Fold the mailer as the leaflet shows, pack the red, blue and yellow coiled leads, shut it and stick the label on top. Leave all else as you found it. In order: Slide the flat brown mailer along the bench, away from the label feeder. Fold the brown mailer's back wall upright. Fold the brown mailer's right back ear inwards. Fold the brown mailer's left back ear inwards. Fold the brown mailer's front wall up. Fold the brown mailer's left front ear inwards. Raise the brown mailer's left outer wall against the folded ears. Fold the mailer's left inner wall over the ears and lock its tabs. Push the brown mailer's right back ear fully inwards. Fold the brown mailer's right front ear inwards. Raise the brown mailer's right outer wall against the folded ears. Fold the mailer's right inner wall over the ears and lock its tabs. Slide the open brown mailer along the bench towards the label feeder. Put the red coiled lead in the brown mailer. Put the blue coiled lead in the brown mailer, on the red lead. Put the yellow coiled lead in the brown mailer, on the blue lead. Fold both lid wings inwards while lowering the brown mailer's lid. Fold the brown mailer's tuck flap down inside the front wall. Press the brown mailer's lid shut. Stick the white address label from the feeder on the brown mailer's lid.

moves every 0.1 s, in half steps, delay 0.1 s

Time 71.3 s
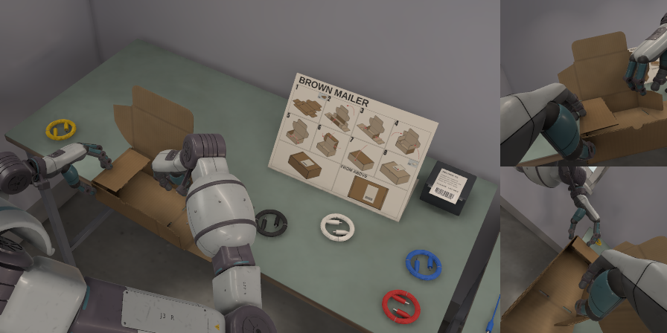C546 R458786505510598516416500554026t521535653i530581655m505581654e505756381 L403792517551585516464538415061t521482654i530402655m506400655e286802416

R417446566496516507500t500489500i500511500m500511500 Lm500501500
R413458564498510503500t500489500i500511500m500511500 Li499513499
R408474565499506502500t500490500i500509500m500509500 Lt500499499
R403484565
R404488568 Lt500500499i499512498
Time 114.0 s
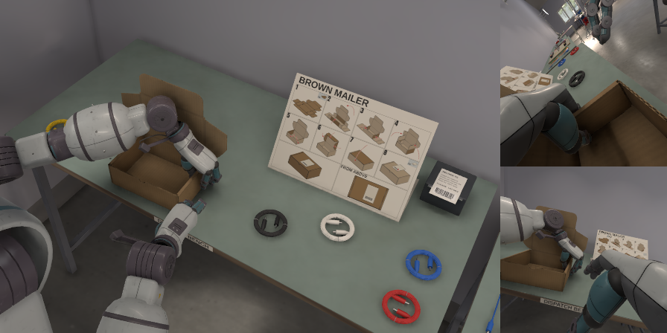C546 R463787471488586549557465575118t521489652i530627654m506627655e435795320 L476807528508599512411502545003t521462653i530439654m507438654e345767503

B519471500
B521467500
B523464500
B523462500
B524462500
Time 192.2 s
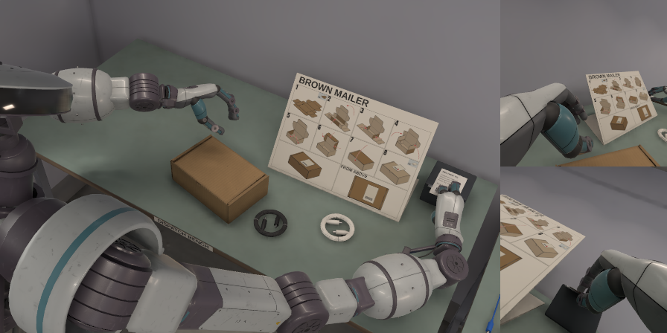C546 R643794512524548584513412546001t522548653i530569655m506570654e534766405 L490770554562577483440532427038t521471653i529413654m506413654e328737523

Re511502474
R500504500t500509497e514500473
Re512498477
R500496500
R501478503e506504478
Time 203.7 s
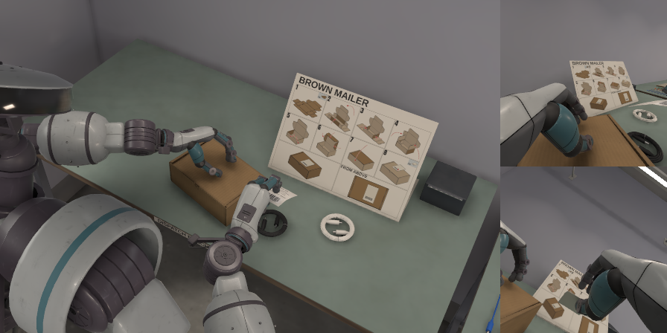C546 R519770485540556573527417549022t521536653i530579655m506578654e520775321 L489785527562577482440532427036t522470653i529413654m506413654e324756510

L482536480
L491530488t500499500
L498492496
L499454497t498503500e496476518
L492422502t498503500e489458529
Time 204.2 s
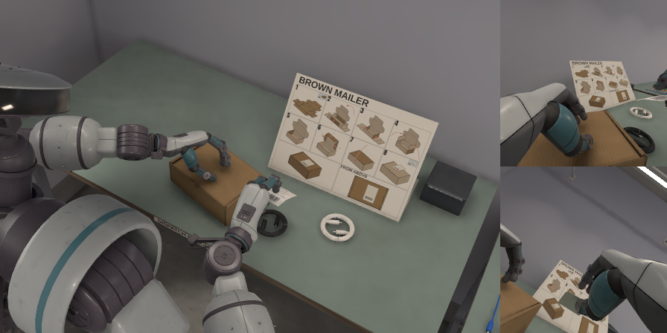C546 R519769485540556573527417549022t521536653i530579655m506578654e520775321 L485787523562577482440532427035t522468653i529413654m506413654e321757507

L479410511t500501500e480446532
R498500499 L469414516e472442527
L467414519e468438525
L473430516
L486466510
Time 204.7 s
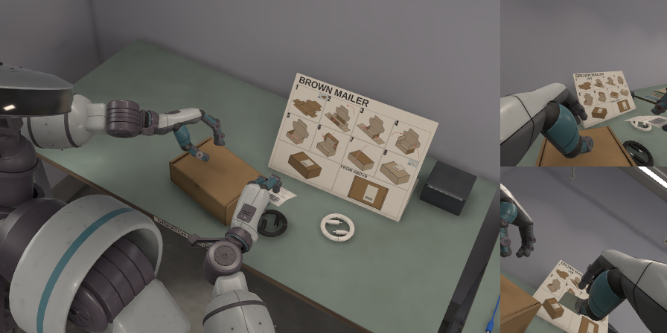C546 R519769485540556573527417549022t521536653i530579655m506578654e520775321 L480766525562576483440532427037t521471653i529413654m506413654e316745514

hold
Rt501501500 L502500501
hold
hold
hold
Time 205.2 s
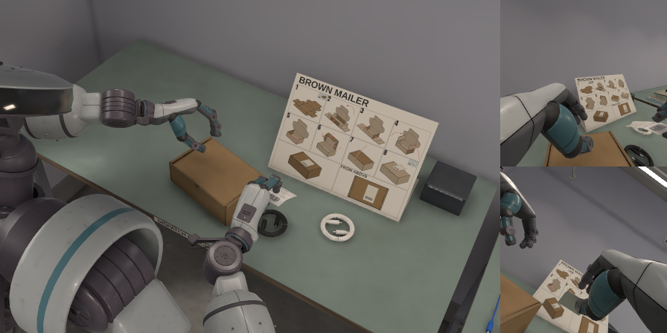C546 R519770485540556573527417549021t522537653i530579655m506578654e520775321 L479762527562577482440532427037t521471653i529413654m506413654e314741515

hold
hold
R464504527504508498500t500499500 L518510525
R426508555508518495500 L532520550
R397510575509524494500e362620613 L542528568
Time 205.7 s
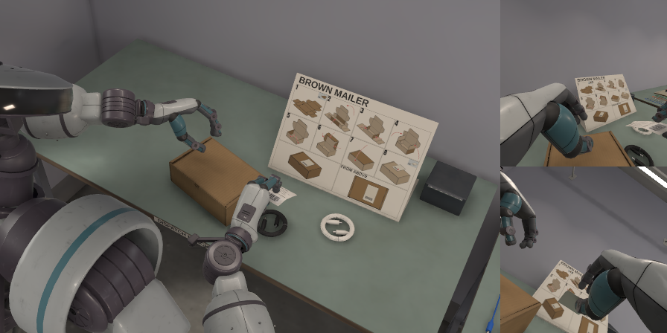C546 R518770486541555573527417548021t522537653i530579655m506578654e518777323 L480762528562577483440532427037t521471653i529413654m506413654e315741515

R395506579508522491500e357602614 L542528573
R398510578507516493500e377574605 L543526571
R403516577509508494500t499500499 L543524564
R411520576509502494500 L529514544
R416526575509500494500t499500500
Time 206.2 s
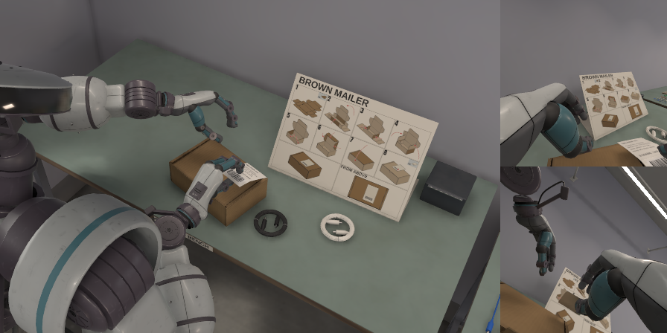C546 R493772505556547569528412537022t522536653i530579655m506578654e487800350 L490768545562577482440532427037t521471653i529413654m506413654e327741520

R441536550506498494500
R471550520505498496500
R497552498
R505542496
R503524499t500501500
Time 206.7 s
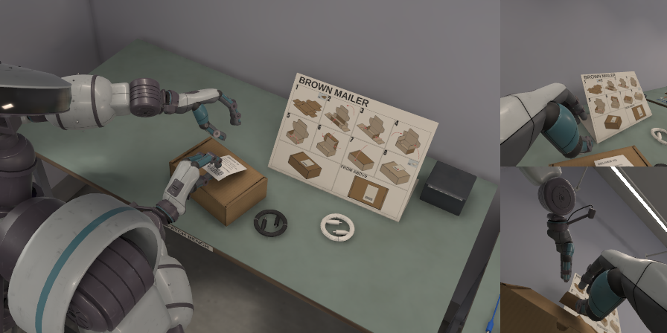C546 R481781515558541571524409533022t521536653i530579655m506578654e477803359 L492769547562576482440532427037t521471653i529413654m506413654e329742521

hold
hold
Rt501500500
hold
hold
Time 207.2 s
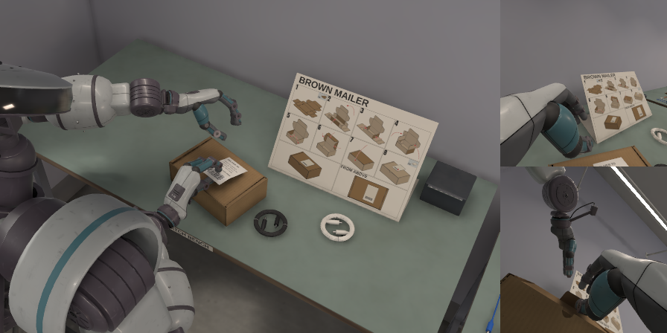C546 R481784515557541571525409533021t521537653i530579655m506578654e478803358 L492769547562576483440532427037t521471653i529413654m506413654e329742521

hold
R503500499
hold
hold
hold
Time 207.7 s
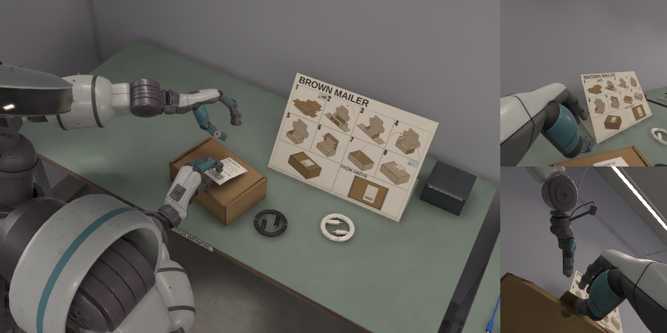C546 R481784515557541571525409533021t522537653i530579655m506578654e478803358 L492769547562577483440532427037t521471653i529413654m506413654e329742521

L522522476e518522494
Rt499499500 L541544452e536546484
L548558441
L537550455
L521546473
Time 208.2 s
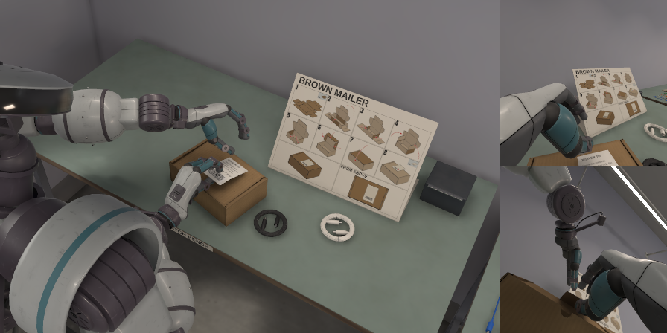C546 R481784515557541571525409533022t521536653i530579655m506578654e478803358 L499777539562577482440532427037t521471653i529413654m506413654e334749518

L506544490
L500540500
L500540500
Rt500501500 L501526498
hold
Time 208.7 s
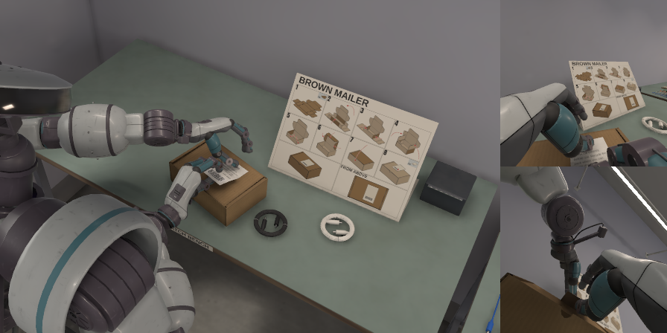C546 R481784515557541571525409533022t521536653i530579655m506578654e478803358 L500786537562576482440532427035t524469653i529413654m506413654e337756514

Lt496504501
Rt501501500 L502510501t495505501
L502496501t494506501
L500482500t493507501
L488484488e486494501
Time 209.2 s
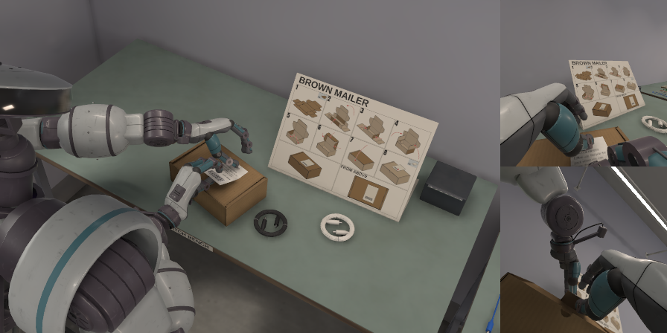C546 R481784515557541571525409533021t521537653i530579655m506578654e478803358 L500786537562577482440531426035t523469653i529413654m506413654e337756514

L475498475t498503500
L477518476t502499500
R498500499 L488526488t503498500
L499522497t502500500
hold
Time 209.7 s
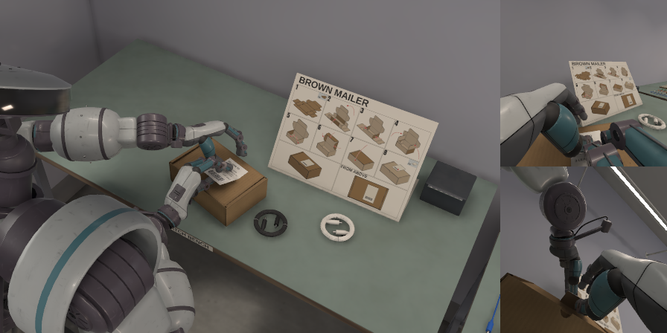C546 R481784515557541571524409533022t521536653i530579655m506578654e478803358 L496786533562576483440532427034t523468653i529413654m506413654e333757512

L504514500
Lt496506501
Lt496507501
Lt495508501
Lt494508502
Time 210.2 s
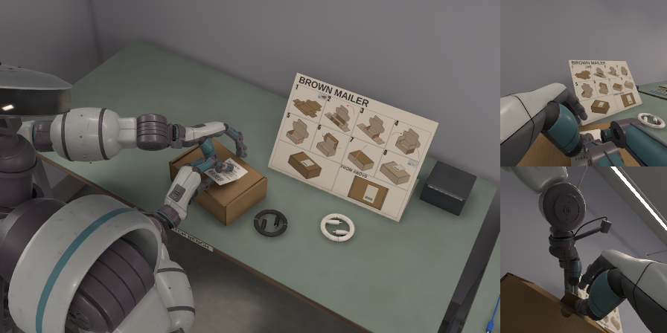C546 R481784515557541571525409533022t521536653i530579655m506578654e478803358 L496787533562576482440532427033t524467652i529413654m506413654e333757512

R498500499 Lt494509502
R493500493 Lt493510502
R487500487t500501500e501500491
R483498482497500501500 Lt492510501
R480498478495500504500
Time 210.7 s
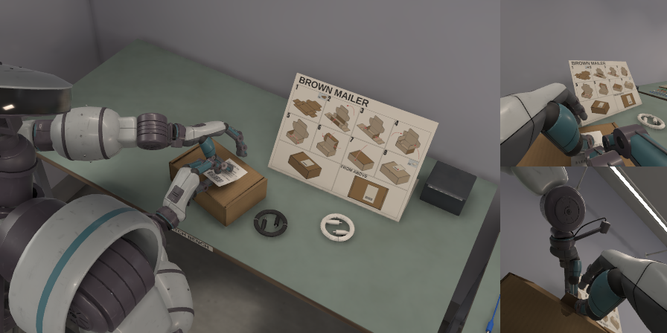C546 R480784514557541571524409533023t521535654i530579655m506578654e478803357 L497786533562576482440531427037t525470654i529413654m506413654e333756513

R477498476492500509500t500503499 Lt490507500
R478498479492500509500 Lt489504499
Lt487500499
Lt486498499
L503520507t485497499
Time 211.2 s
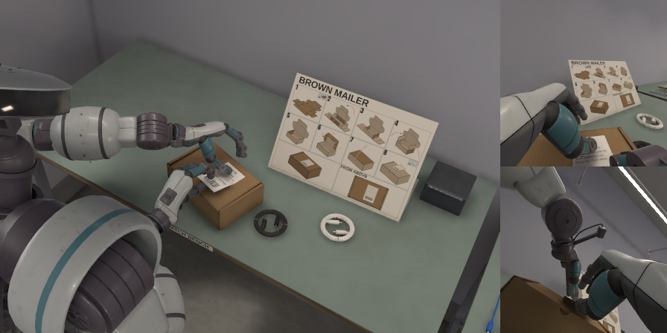C546 R476784509555547569528412537020t522537653i530579655m506578654e474803354 L497786532562576481440530426043t527477654i529413654m506413654e333756513

Lt484497498
Rt500499500 Lt484496498
Lt483495498
R501502506
R503504507 Lt484497498
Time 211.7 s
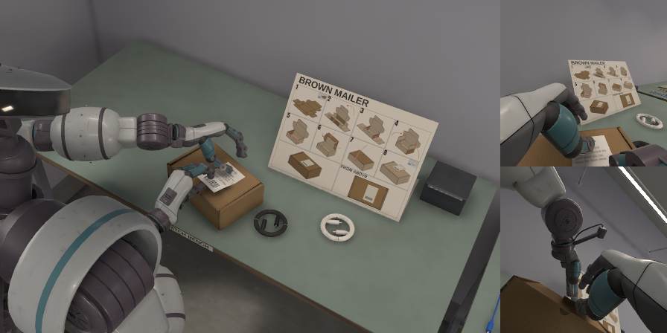C546 R476784509555547569529412537021t522537653i530579655m506578654e474803354 L497786532562576481440530426038t523471653i529413654m506413654e333756513

R503504507 Lt484499499
Lt485500499
hold
Lt486502499
hold
R498500499 Lt486503499
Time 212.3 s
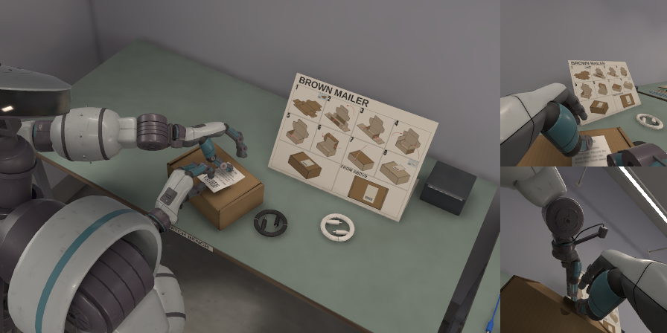C546 R476784510555547569529412537021t522537653i530579655m506578654e474803354 L497786532562576481440531426035t521468653i529413654m506413654e333757512

R494498494 Lt486504499
R491498488
R491498488 Lt486504499
R494500491 Lt487505499
hold
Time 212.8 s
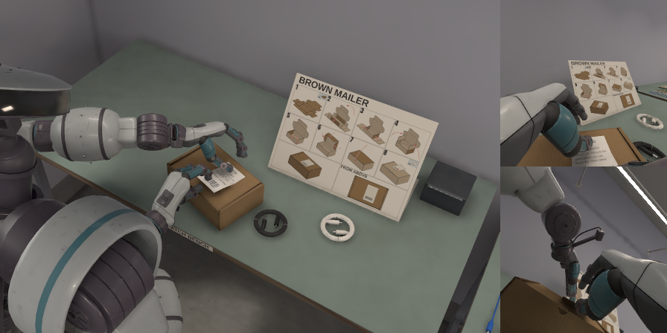C546 R474784507555547569529412537021t522537653i530579655m506578654e473803352 L497786532562576481440531426035t521469653i529413654m506413654e333757512

hold
Lt487506499
hold
R508494495 L500514507t487506500
R527470475497496501500 L500500507t487506500
R549454451495490504500 L496486500
R574462430493486507500e594460417 L484480476t489506500
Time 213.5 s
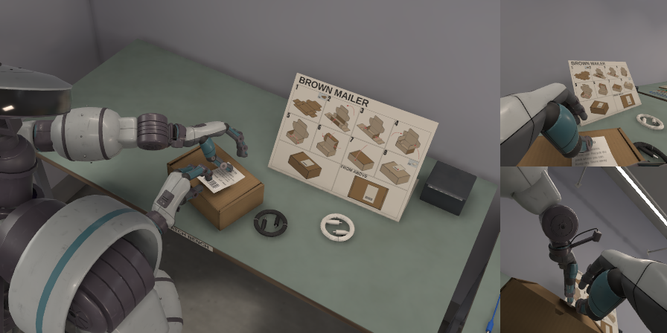C546 R475781505555547569529412538021t522537653i530579655m506578654e475803349 L497785532562576482440531426037t519470653i529413654m506413654e333757513

R587480420493484507500e614444403 L477490458t496504500
R596480421499490502500 L480518464t507499501
R595476427504496498500 L488542481t511496500
R597470435509500494500 L495534497t510496500
R586476445508500495500 L500520500t506501500
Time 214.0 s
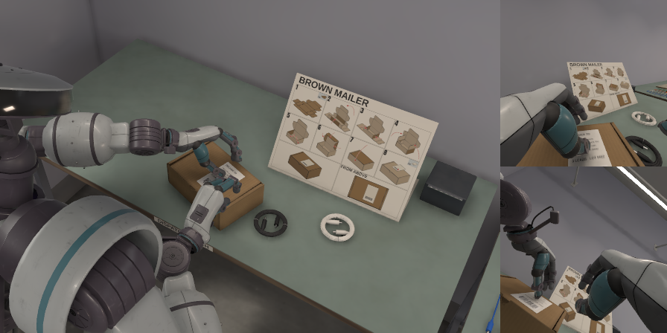C546 R496773487546551573527414543021t522537653i530579655m506578654e499790327 L493785526562577483440532427036t516470653i529413654m506413654e328759509

R553488467505502496500 L504494500t502504501e501492506
R522496488 L501478494t500505501
L488478485
L475498480t499501500
L480522483
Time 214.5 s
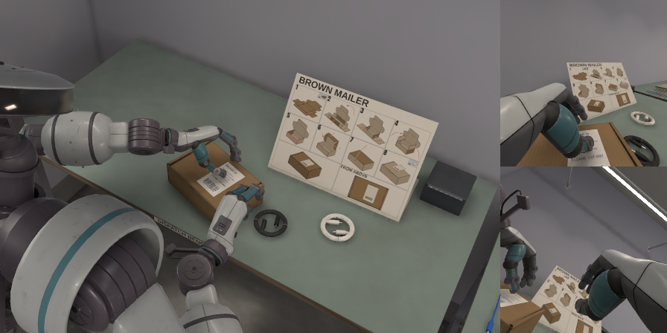C546 R508770479547547574525412540021t522537653i530579655m506578654e507781317 L492784525562577483440532427037t523471653i529413654m506413654e327758510

L493534493
L500526500
L502510501
L503492502t496503501
L499478497t495503501
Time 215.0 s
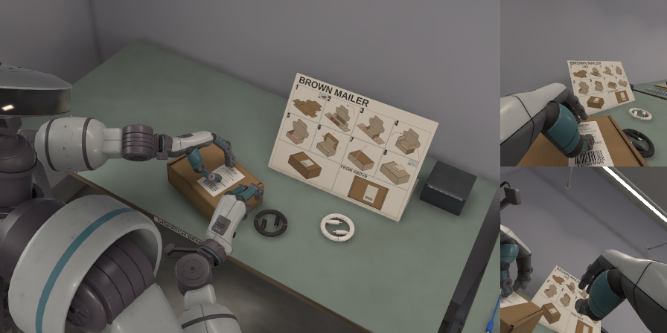C546 R508770479548547574525412539021t522537653i530579655m506578654e507781317 L489787523562576482440532427035t525469652i529413654m506413654e324759507

L487478487
L478494479t499500500e476496493
L482522484t501499500e481506488
L493534493e491510488
L501528498
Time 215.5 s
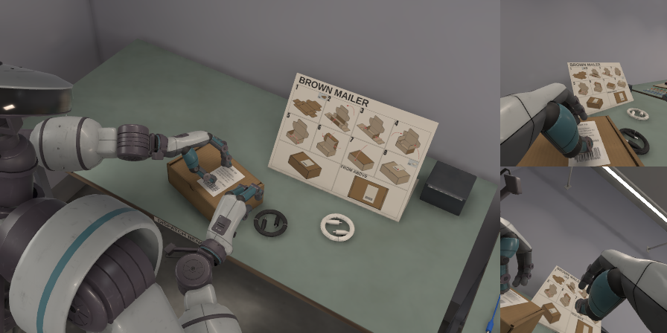C546 R508770479548547574525412539021t522537653i530579655m506578654e507781318 L486785520562577483440532427038t520471653i529413654m506413654e321759506

L502510501t499502500
L502492501t497504500
L499476497t496505501
L488476488t497504501
L479494480t500501500
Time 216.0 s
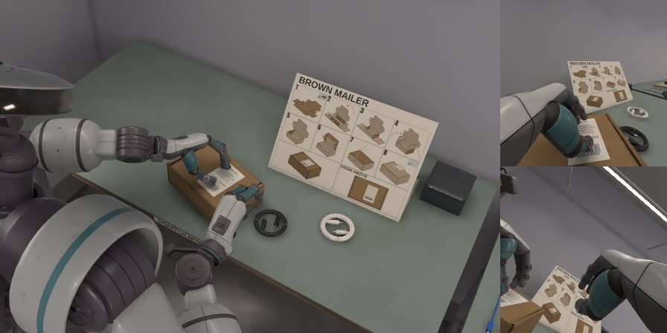C546 R508770479548547574525412540021t522537653i530579655m506578654e507781317 L486785520562577482440531427037t521471653i529413654m506413654e321758506

L482522484t501499500
L493534493
L500526500
L502510501
L503490499t497502500
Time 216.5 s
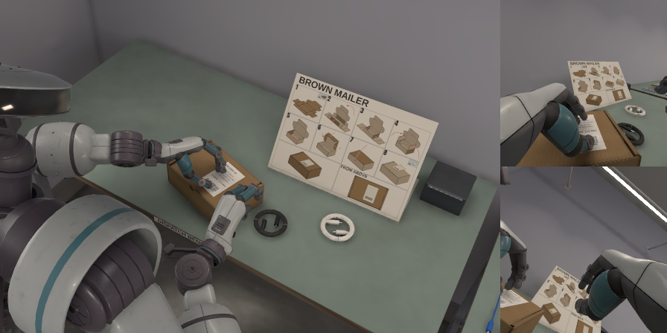C546 R507770479548547574525412539021t522537653i530579655m506578654e507781318 L482787517562576482440532427035t524469653i529413654m506413654e318760503

L503466499t496503500e501486514
L501438498e500472523
L492420502t499501500e494462529
L480414509e482452529
L470418522t501500500e473444528
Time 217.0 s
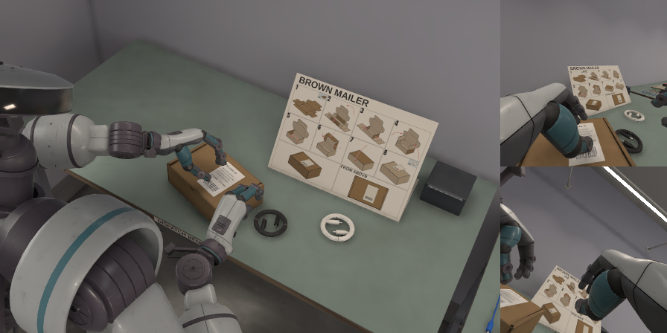C546 R508770479548547574525412539021t522537653i530579655m506578654e507781318 L482777517562577483440532427038t521471653i529413654m506413654e318755507

L464418527e467436527
L468428525e470442522
L482456515
hold
R500502500 L501502498
